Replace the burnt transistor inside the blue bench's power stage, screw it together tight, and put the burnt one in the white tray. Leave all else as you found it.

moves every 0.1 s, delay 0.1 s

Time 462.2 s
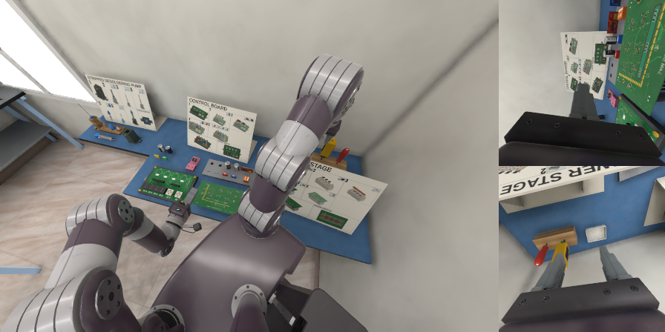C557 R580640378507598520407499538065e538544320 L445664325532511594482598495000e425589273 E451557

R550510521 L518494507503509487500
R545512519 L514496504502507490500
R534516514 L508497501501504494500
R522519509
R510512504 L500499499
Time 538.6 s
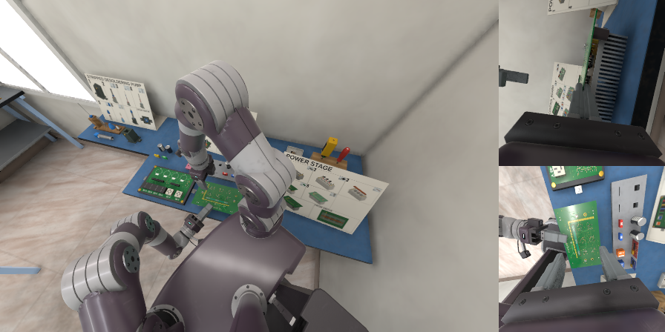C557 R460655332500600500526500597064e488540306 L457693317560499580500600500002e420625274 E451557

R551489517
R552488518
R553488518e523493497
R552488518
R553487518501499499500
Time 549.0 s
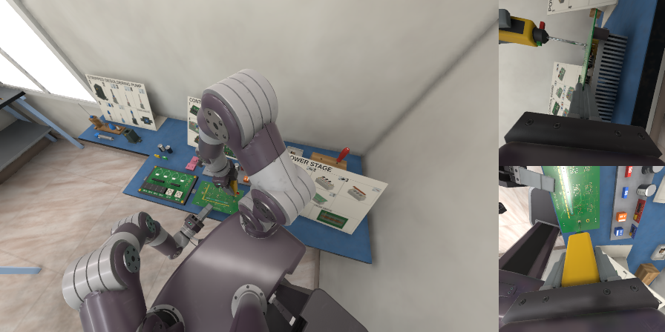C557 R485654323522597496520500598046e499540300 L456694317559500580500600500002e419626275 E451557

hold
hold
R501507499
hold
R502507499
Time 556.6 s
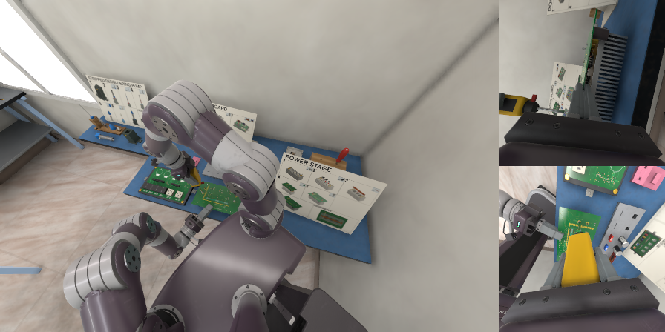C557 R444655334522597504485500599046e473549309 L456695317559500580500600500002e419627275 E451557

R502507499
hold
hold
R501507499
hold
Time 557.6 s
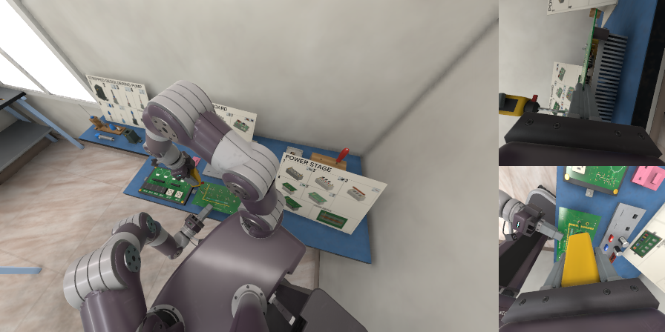C557 R444656334522597504485500599046e472549309 L456695317559500580500600500002e419627275 E451557

R502507499
hold
hold
hold
R501507499
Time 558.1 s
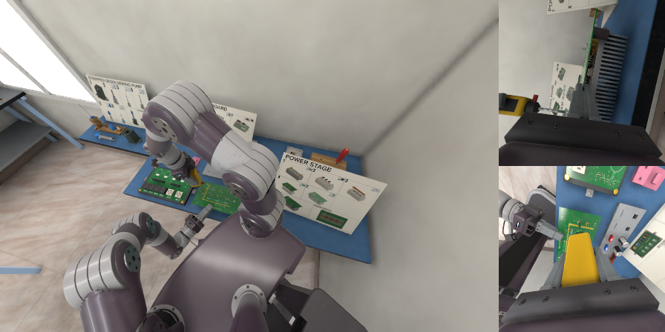C557 R444656334522597504485500599046e472549309 L456695317559500580500600500002e419626275 E451557

hold
hold
hold
hold
hold
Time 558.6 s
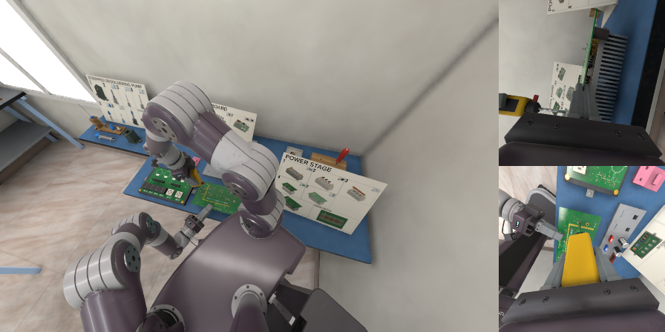C557 R444656334522597504484500599046e472550309 L456695317559500580500600500002e419627275 E451557

hold
hold
R501506498
hold
hold
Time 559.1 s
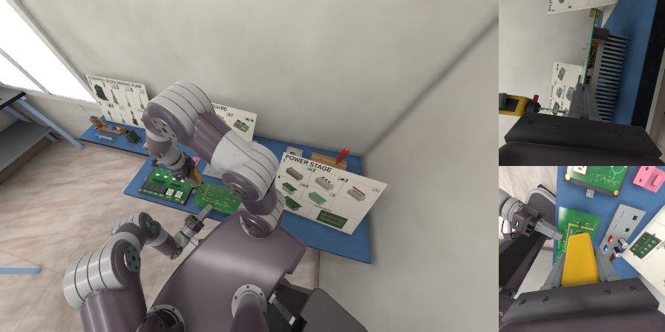C557 R444656334522597504483500599046e472550309 L456695317559500580500600500002e419626275 E451557

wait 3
R502506499
hold
L500500499500500501520
R502503499
R502499499
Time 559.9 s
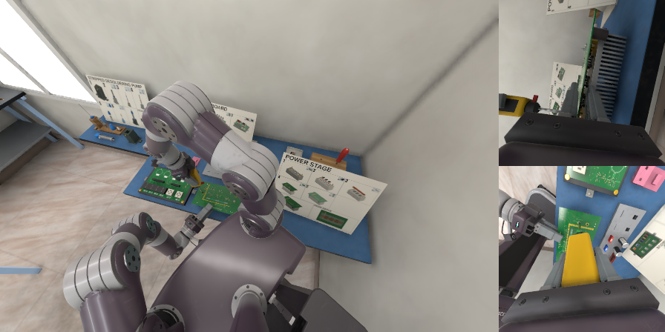C557 R444656334523597504484500599046e472550309 L456695317559501580500600500022e419626275 E451557

R502498499500499500500
R502498499500497500500
R501498499500496500500
R501497499500496500500 L500499498
R502487499500497499500 L495499492
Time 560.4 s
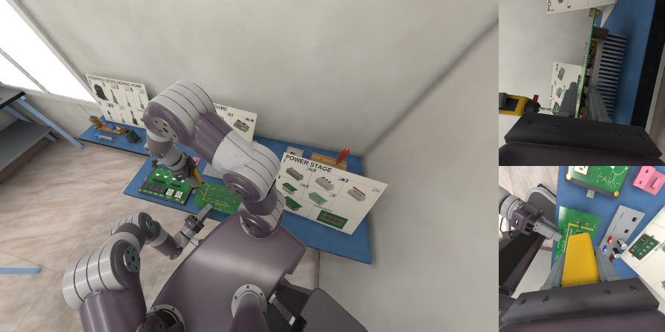C557 R444656334522598505480500598046e473549308 L457695317559501580499600500022e420626274 E451557

R503477500 L488499484
R509474503500498500500 L484499477
R518478507500497500500 L482498475501499500500
R531484513500495500500 L480493472
R541488519500492500500 L478487470500501500500
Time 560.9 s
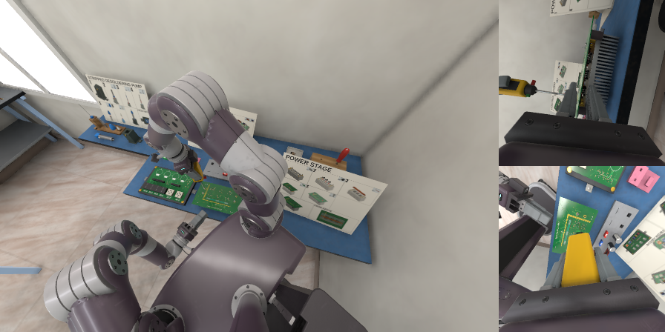C557 R450646336522597506475500597046e480544306 L450694307559500581500600500022e411626268 E451557

R547491522500491500500 L480485472
R548493522501491499500 L484487477
R549494522501491499500 L491492486
R549494523500491499500e521491501 Le494498495
R549494523500491500500
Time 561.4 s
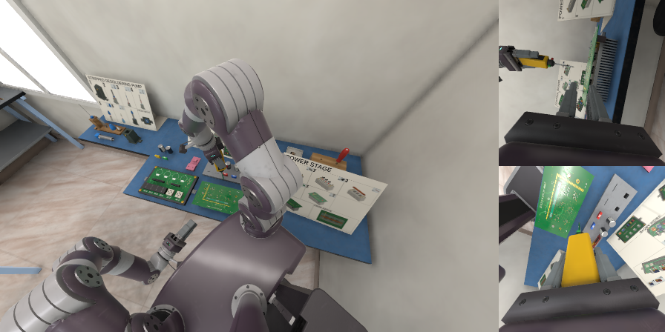C557 R474643348520598509460500592046e494539306 L441689296559500581500600500022e398621256 E451557

R549495523501491500500
R550495522501491499500
R549494522501491499500
R548494522501491499500 L500499499
R549494523501491499500
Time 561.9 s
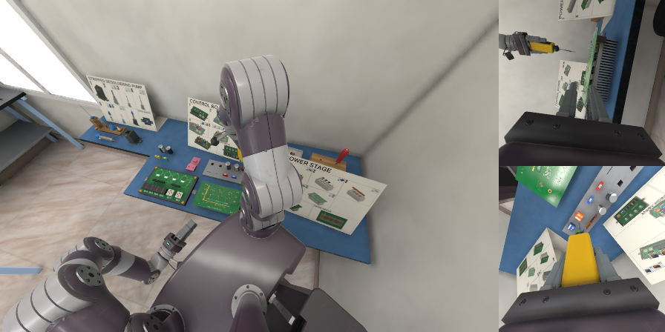C557 R499642361518598512446500584046e504537306 L441689296560500580500600500022e398622256 E451557

R549494523500491499500
R550495523500491499500
R550495521501491499500
R551495521501492500500
R552497518501491500500
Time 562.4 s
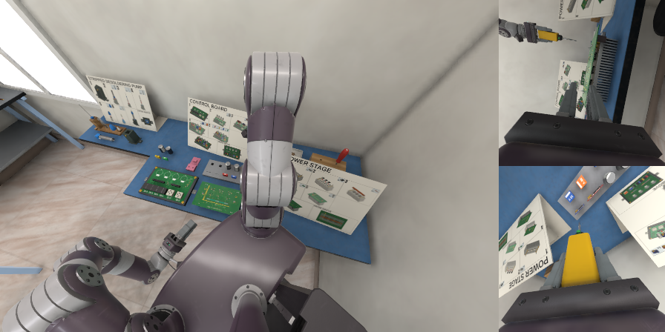C557 R525640373516598515433500574046e511538311 L441689296560500580500600500022e397622256 E451557

R552499515501491499500
R552500513501491499500
R553501511501491499500
R553502510501491499500
R553503509500492499500
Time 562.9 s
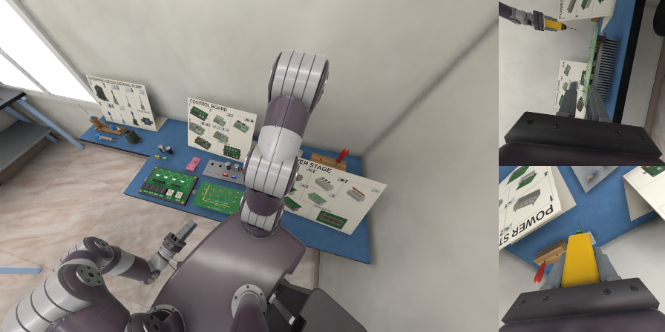C557 R552641381513598518422499562046e523541319 L441689296560500580500600500022e397622256 E451557

R554504508500492499500
R554504508501491500500
R554504508501491500500
R553504507501491499500
R553506507501491499500
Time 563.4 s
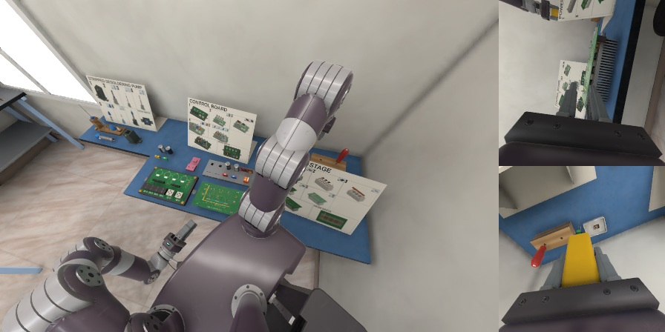C557 R579644385510598519413499549046e538549326 L441689296560500580500600500022e397622256 E451557

R553507507501492499500
R547509507501493499500
R538511505501494499500
R525515503501496499500
R514518501
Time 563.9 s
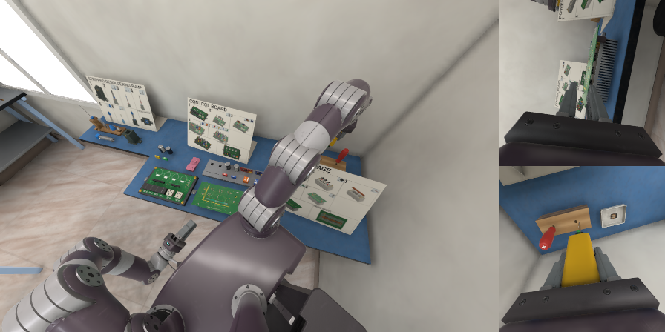C557 R602649389508598521407499537046e553562331 L441689296560500580500600500022e397622255 E451557

R506513500
R501505500
hold
R499498499
hold
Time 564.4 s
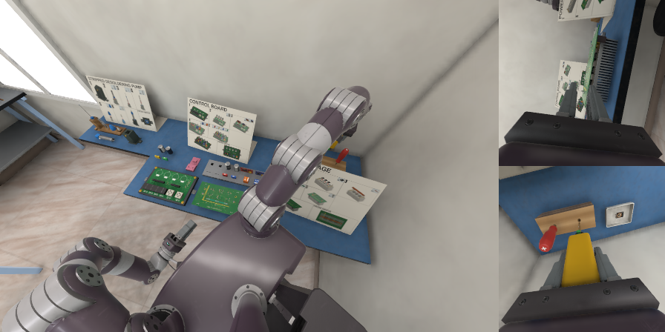C557 R605654390508597521407500536046e557567333 L441689296560500580500600500022e397622255 E451557

hold
hold
hold
R499497499500499500500
L498500499
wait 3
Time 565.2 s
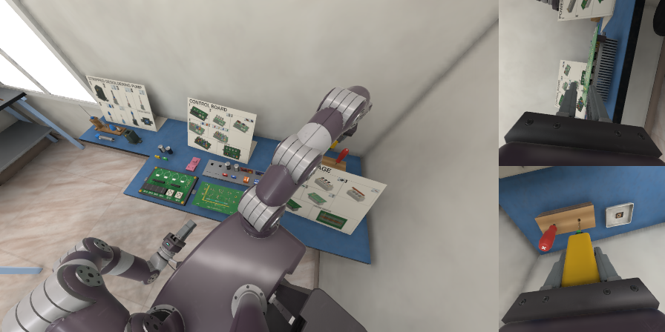C557 R605654390508597521407500535046e557567333 L440690296560500580500600500022e397622255 E451557

R499504498
R499511497
R499515498500501500500
R499515499
R499520499
R499526498
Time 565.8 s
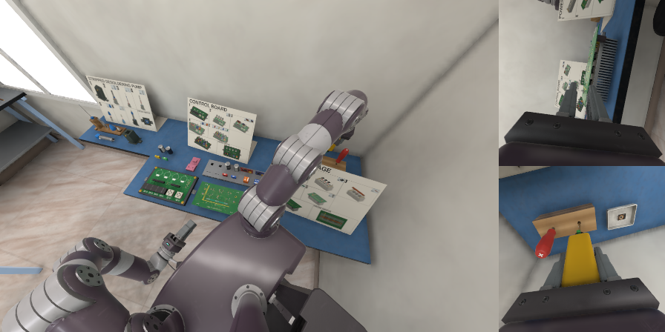C557 R604660390508597521407500536046e558570334 L440690296560500580500600500022e397622255 E451557

R499528498
R499526499
R499516499
hold
hold
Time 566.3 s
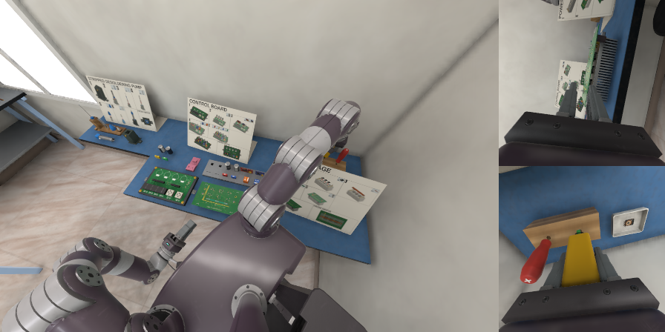C557 R604674389508597521407500536046e560577336 L440689296560500580500600500022e396622255 E451557

R499499499500500500516
hold
hold
R500499499
R500497499
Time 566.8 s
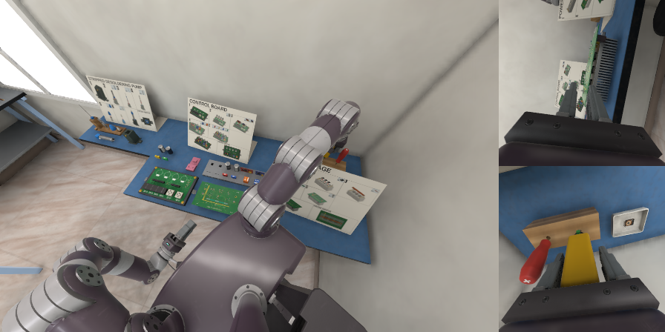C557 R604674390508597521407500536062e560577337 L440690296560500580500600500022e397622255 E451557

R500484499
R500470499
R500461498
R499459498
R500458499
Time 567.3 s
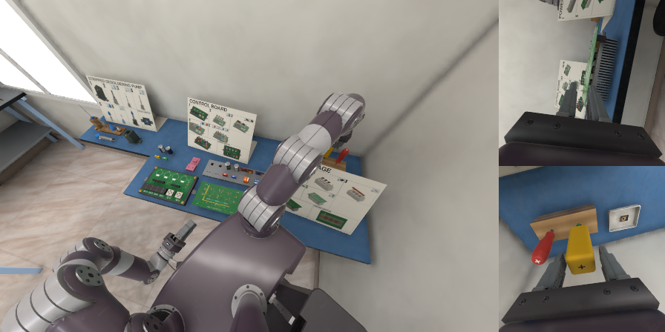C557 R604662389508597521407500536062e559571335 L440690296560500580500600500022e397622255 E451557

R500458500
R500462499
R500468499
R500482499
R500493499
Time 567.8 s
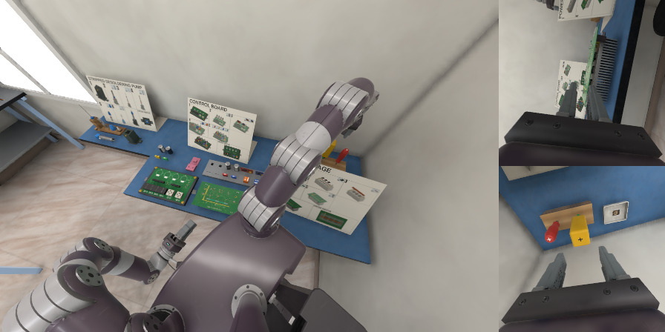C557 R605643390508597521407500536062e555562331 L440690296560500580500600500022e397622256 E451557

hold
hold
hold
hold
hold
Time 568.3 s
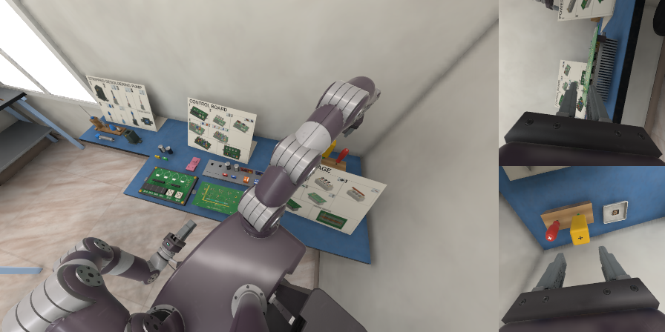C557 R605643389508597521407500536062e555562331 L440690296560500580500600500022e397622255 E451557

hold
hold
hold
hold
hold
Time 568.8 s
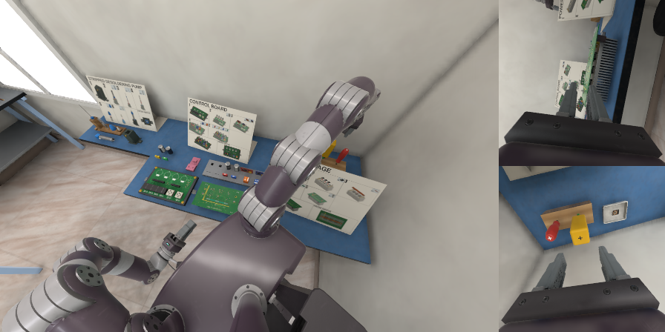C557 R605643389508597521407500536062e555562331 L440690296560500580500600500022e397622255 E451557

done
